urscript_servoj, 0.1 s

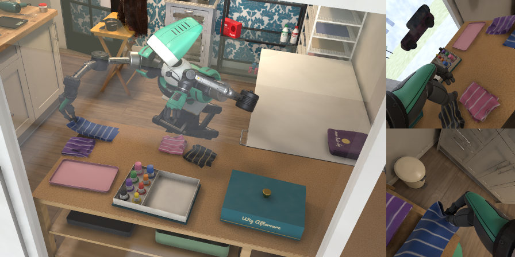R joints 121 32 -93 62 84 -98 94, 685 -215 843, -18 38 -91, 38 -82 -42, 0, tips 14 40 126, 25 48 125, 7 52 126, -10 43 56, -22 41 51. L joints 151 77 -94 122 89 -91 49, 493 278 990, -1 -1 -100, -100 -7 1, 24, tips 15 -27 124, 24 -66 125, 6 -66 125, -10 -40 66, -22 -39 59. Torso joints 87. Base. Camera 1626 1172 1993, -67 -45 -59, -60 80 7
servoj([2.1109, 0.5549, -1.6171, 1.0862, 1.4701, -1.7019, 1.6442]) # right
rq_move(255) # right
set_thumb([0.014, 0.040, 0.126]) # right
set_index([0.025, 0.048, 0.125]) # right
set_middle([0.007, 0.052, 0.126]) # right
set_ring([-0.010, 0.043, 0.056]) # right
set_little([-0.022, 0.041, 0.051]) # right
servoj([2.6415, 1.3395, -1.6456, 2.1315, 1.5552, -1.5876, 0.8550]) # left
rq_move(192) # left
set_thumb([0.015, -0.027, 0.124]) # left
set_index([0.024, -0.066, 0.125]) # left
set_middle([0.006, -0.066, 0.125]) # left
set_ring([-0.010, -0.040, 0.066]) # left
set_little([-0.022, -0.039, 0.059]) # left
set_torso([0.087])
set_base([0.000, 0.000, 0.0000])

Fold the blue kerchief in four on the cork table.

servoj([2.1291, 0.5463, -1.6346, 1.0548, 1.4237, -1.7058, 1.6119]) # right
rq_move(254) # right
set_thumb([0.017, 0.065, 0.116]) # right
set_index([0.021, 0.038, 0.121]) # right
set_middle([0.005, 0.041, 0.119]) # right
set_ring([-0.010, 0.044, 0.055]) # right
set_little([-0.021, 0.041, 0.052]) # right
rq_move(190) # left
set_index([0.024, -0.066, 0.126]) # left
set_middle([0.006, -0.067, 0.125]) # left
set_ring([-0.010, -0.040, 0.067]) # left
set_little([-0.021, -0.039, 0.059]) # left
